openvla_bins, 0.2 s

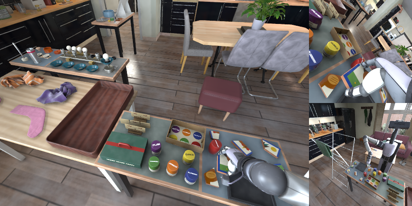R 270 234 523, 0 70 71, 8 -71 70, 70, tips 13 0 105, 20 82 106, 5 83 105, -8 36 47. Base. Camera 1502, 0 -70 -71

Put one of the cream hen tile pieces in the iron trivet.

154 153 125 129 124 124 174 128 128 128 128 128 128 128 128 128 128 128 128 128 128 128
